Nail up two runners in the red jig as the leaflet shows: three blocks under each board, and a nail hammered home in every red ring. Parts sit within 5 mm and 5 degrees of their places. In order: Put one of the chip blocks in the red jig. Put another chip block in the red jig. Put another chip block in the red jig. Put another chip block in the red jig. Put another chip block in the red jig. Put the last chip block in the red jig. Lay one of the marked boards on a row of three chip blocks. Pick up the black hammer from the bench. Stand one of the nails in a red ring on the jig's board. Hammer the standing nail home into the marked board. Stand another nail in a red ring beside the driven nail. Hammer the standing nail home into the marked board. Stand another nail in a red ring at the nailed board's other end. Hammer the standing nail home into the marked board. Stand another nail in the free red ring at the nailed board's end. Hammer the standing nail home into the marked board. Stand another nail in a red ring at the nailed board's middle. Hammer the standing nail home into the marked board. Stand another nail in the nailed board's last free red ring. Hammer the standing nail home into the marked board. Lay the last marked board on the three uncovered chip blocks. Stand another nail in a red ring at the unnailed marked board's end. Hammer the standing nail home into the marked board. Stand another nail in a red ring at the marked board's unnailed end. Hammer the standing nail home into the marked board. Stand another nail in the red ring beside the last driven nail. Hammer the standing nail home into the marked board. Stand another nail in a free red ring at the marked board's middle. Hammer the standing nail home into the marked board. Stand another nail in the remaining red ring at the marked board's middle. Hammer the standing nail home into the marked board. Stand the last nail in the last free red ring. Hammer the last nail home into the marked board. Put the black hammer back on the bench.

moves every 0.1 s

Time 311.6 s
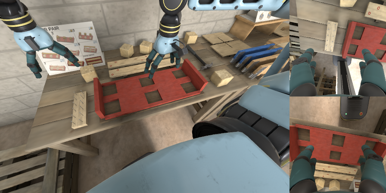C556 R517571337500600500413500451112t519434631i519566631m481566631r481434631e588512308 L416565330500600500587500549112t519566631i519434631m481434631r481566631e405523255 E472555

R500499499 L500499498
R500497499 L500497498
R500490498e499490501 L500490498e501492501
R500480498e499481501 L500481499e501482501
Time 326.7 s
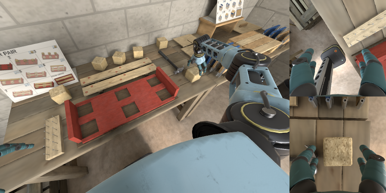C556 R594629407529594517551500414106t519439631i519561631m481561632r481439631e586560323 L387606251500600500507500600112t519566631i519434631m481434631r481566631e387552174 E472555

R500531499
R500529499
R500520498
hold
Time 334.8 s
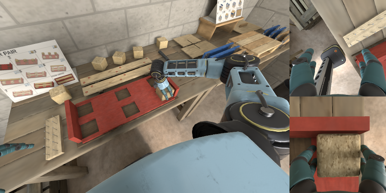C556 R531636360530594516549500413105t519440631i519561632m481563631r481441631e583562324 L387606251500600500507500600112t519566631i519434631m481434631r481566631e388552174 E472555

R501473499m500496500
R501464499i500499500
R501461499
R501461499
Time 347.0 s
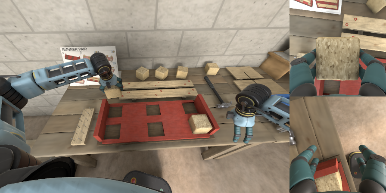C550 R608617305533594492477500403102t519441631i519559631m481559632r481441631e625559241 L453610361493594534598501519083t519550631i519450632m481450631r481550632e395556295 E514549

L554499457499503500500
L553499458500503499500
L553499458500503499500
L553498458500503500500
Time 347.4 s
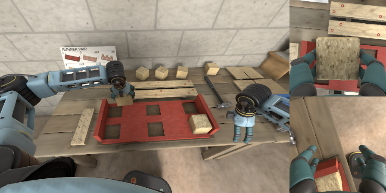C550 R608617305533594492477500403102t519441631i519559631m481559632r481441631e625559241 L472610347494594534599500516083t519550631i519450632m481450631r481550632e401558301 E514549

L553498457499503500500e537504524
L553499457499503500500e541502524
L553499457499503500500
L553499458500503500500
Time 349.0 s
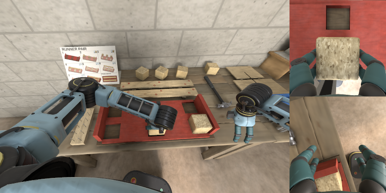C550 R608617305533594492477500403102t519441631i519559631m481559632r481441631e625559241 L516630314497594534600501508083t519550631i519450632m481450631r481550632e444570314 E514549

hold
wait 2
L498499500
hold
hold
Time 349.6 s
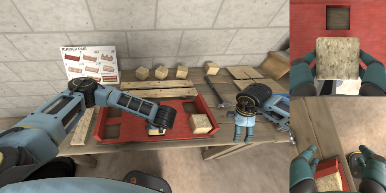C550 R608617305533594492477500403102t519441631i519559631m481559632r481441631e625559241 L515630314497594534600501508083t519550631i519450632m481450631r481550632e444570314 E514549

hold
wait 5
L498501499
L498505499
L498509499
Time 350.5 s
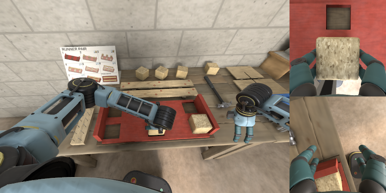C550 R608617305533594492477500403102t519441631i519559631m481559632r481441631e625559241 L515631314497594534600501508083t519550631i519450632m481450631r481550632e443570314 E514549

L499511500
L499511499
L499510499
L499506499
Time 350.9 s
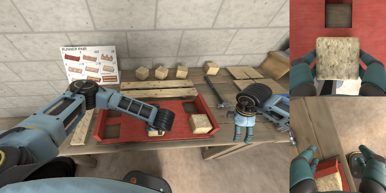C550 R608617305533594492477500403102t519441631i519559631m481559632r481441631e625559241 L515636314497594534600501508083t519550631i519450632m481450631r481550632e444572314 E514549

hold
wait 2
L499501498
L499504499499500500500t500478499i500534497m500534497r500466497
Lt500492501i500512501m500512501r500488501
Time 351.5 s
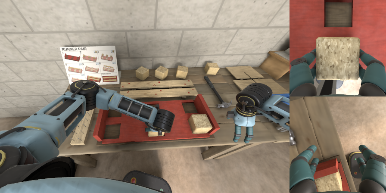C550 R608617305533594492477500403102t519441631i519559631m481559632r481441631e625559241 L515637314497594534600501508083t519550631i519450632m481450631r481550632e444573314 E514549

L499501499t500501500i500499500m500499500r500501500
Lt500503500i500497500m500497500r500503500
Lt500505500i500495500m500495500r500505500
Lt500508500i500492500m500492500r500508500
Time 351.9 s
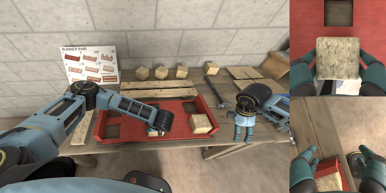C550 R608617305533594492477500403102t519441631i519559631m481559632r481441631e625559241 L515637314497594533600501508091t519553631i519446631m481446631r481553631e444573314 E514549

Lm500494500r500506500
Lt500503500i500497500m500497500
L499497499
L499486499
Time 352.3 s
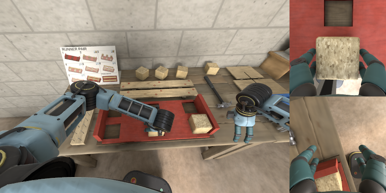C550 R608617305533594492477500403102t519441631i519559631m481559632r481441631e625559241 L515637314497594533600501508103t519560631i519440631m481440631r481559631e444573314 E514549

L499474499
L499465500
L499461500
L498461500
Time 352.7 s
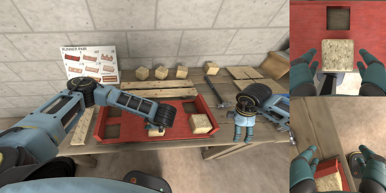C550 R608617305533594492477500403102t519441631i519559631m481559632r481441631e625559241 L515627314497594533600501508103t519559631i519441631m481441631r481559631e443568315 E514549

L498463499
L499474499
hold
hold
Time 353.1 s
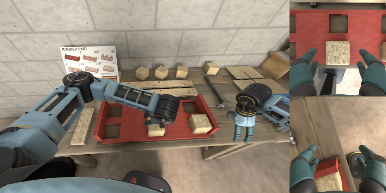C550 R608617305533594492477500403102t519441631i519559631m481559632r481441631e625559241 L515617314497594533600501508103t519559631i519441631m481441631r481559631e443564316 E514549

hold
hold
B501500502
B503500509
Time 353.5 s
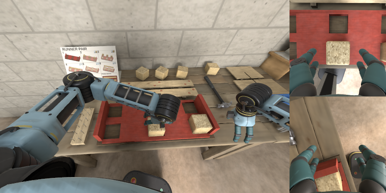C550 R608617305533594492477500403102t519441631i519559631m481559632r481441631e625559241 L515617314497594533600501508103t519559631i519441631m481441631r481559631e443564316 E514549

B506499520
B509499531
B513498542
B516498551
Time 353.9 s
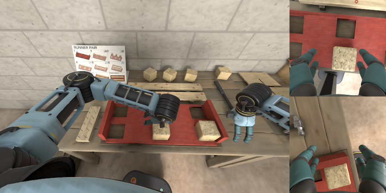C550 R608617305533594492477500403102t519441631i519559631m481559632r481441631e625559239 L515617314497594533600501508103t519559631i519441631m481441631r481559631e445564317 E514549

B518498559
B520498566
B522498573
B524498578
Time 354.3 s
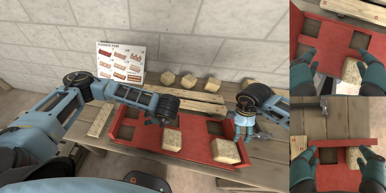C550 R608617305533594492477500403102t519441631i519559631m481559632r481441631e625559237 L515617314497594533600501508103t519559631i519441631m481441631r481559631e445564317 E514549

B525498581
B526498582
B526498583
B525499582
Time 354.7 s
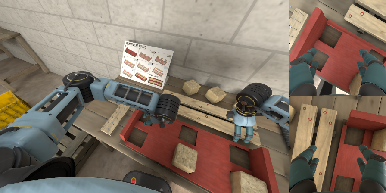C550 R608617305533594492477500403102t519441631i519559631m481559632r481441631e624559236 L515617314497594533600501508103t519559631i519441631m481441631r481559631e445564316 E514549

B524499580
B523498575
B522498570
B519498563
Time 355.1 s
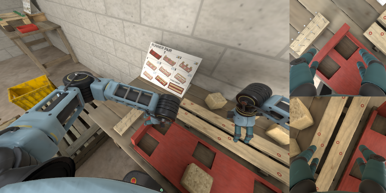C550 R608617305533594492477500403102t519441631i519559631m481559632r481441631e625559237 L515617314497594533600501508103t519559631i519441631m481441631r481559631e445564316 E514549

B517498555
B514498546
B511499537
B508499526
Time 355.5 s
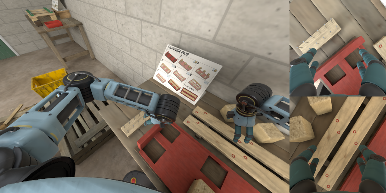C550 R608617305533594492477500403102t519441631i519559631m481559632r481441631e625559239 L515617314497594533600501508103t519559631i519441631m481441631r481559631e444564316 E514549

B505499515
hold
hold
hold
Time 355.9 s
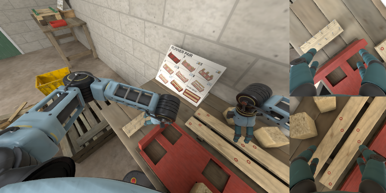C550 R608617305533594492477500403102t519441631i519559631m481559632r481441631e625559241 L515617314497594533600501508103t519559631i519441631m481441631r481559631e443564316 E514549

hold
hold
E499500
E487501
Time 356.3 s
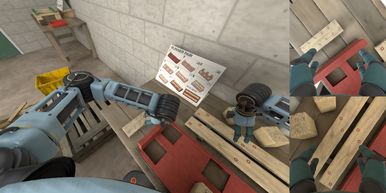C550 R608617305533594492477500403102t519441631i519559631m481559632r481441631e625559241 L515617314497594533600501508103t519559631i519441631m481441631r481559631e443564316 E514549

E462505
E429509
E396514
E370517
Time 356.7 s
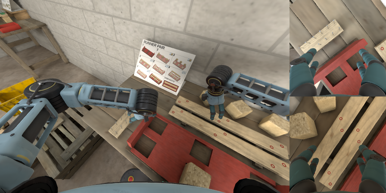C552 R581616334534594502507500400102t519441631i519559631m481559632r481441631e616558278 L490616315487594531593501537103t519559631i519441631m481441631r481559631e421563296 E497552

E356519
E355519
E368517
E393514
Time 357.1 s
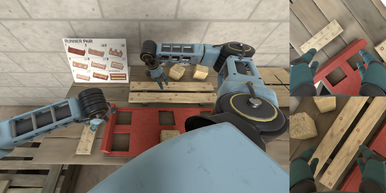C556 R519615362528594519557500418102t519441631i519559631m481559632r481441631e577557331 L449615299473594520562501579103t519559631i519441631m481441631r481559631e399562247 E466556

E428509
hold
hold
hold
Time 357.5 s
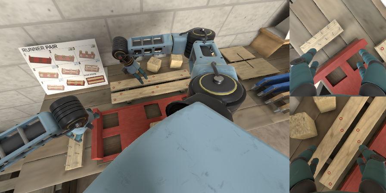C558 R487614363523594526575500434102t519441631i519559631m481559632r481441631e550556347 L435614285469594513540501592103t519559631i519441631m481441631r481559631e399562222 E452557

hold
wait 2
L499499497
L495498491500497499500
R501499500t500498500i500502500m500502500r500498500 L489497482500493498500
